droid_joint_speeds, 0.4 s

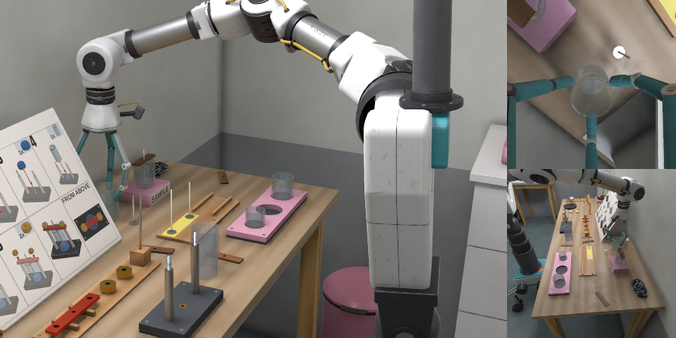R joints -64 138 41 61 -58 70 88, 671 -376 63, 0 0 -100, -14 99 0, 57, tips 0 -35 199, 30 18 199, -30 17 199. Torso joints 291. Base. Camera -4 1144 755, 21 -91 -36, -97 -23 3

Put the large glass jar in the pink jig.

[0.00, 0.00, 0.00, 0.00, 0.00, 0.00, 0.00, 0.77, 0.000, 0.008, 0.000, -0.008, -0.004, -0.002, 0.010, -0.005, -0.002, 0.000, 0.000, 0.000, 0.000]
